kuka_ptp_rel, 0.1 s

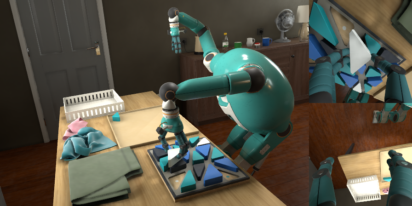R joints 84 131 -15 109 -45 116 120, 299 -400 1094, 0 0 -100, 0 100 0, 126, tips 0 -75 146, 12 74 147, -12 74 147. L joints 119 95 -90 77 -75 87 -43, 542 502 849, 0 -1 -100, 63 -77 0, 46, tips 0 32 145, 12 -31 147, -12 -31 146. Torso joints 320. Base. Camera 717 1387 1361, -13 -94 -33, -98 16 -9

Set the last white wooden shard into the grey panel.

R: PTP_REL {A1 0.10, A2 0.05, A3 -0.08, A4 0.02, A5 0.02, A6 0.01, A7 -0.03}
L: PTP_REL {A1 -0.85, A2 -1.19, A3 0.06, A4 -5.50, A5 0.31, A6 0.29, A7 0.59}
L: GRIP(31.3)
